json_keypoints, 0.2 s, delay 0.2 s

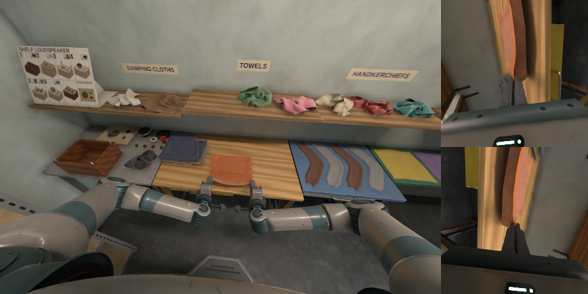R 551 -127 865, 89 0 -46, 46 0 89, 3. L 550 107 866, 89 0 -45, -45 -1 -89, 3. Base. Camera 133 8 1607, 67 7 -74, 10 -100 0
{"right": {"points": [444.0, -126.4, 920.3, 545.5, -126.7, 855.3, 555.9, -126.6, 875.7]}, "left": {"points": [443.1, 106.9, 920.9, 544.8, 107.3, 856.2, 555.1, 107.5, 876.4]}, "base": [0.0, 0.0, 0.000]}

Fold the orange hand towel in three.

{"right": {"points": [489.4, -124.2, 965.5, 575.9, -124.1, 881.5, 590.4, -124.0, 899.6]}, "left": {"points": [489.2, 109.4, 966.8, 576.2, 110.0, 883.5, 588.8, 110.1, 899.1]}, "base": [-0.1, -0.2, 0.000]}
